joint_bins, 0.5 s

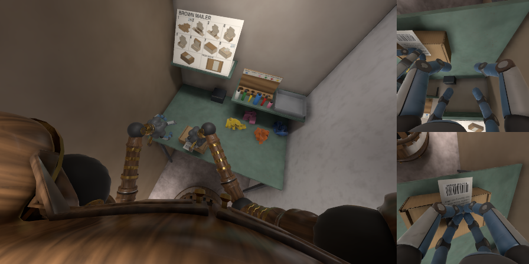R joints -76 4 44 104 11 -86 7, 516 135 88, 17 39 -91, 87 38 32, 8, tips 0 -13 177, 16 0 179, 0 16 179, -14 1 178. L joints -26 -22 38 133 29 -77 -65, 534 305 196, 61 -20 -77, -30 84 -46, 80, tips 0 50 179, 50 0 179, 0 -50 179, -50 0 179. Torso joints 530. Base. Head 10 60. Camera 98 14 958, 49 9 -87, 18 -98 0

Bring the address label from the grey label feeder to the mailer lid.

131 130 126 146 125 109 130 73 128 108 128 144 128 129 128 144 128 110 128 128 128 128 128 128 128 128 128 104 128 128 128 128 128 128 128 128 128 128 128 128 128 128 128 128 128 128
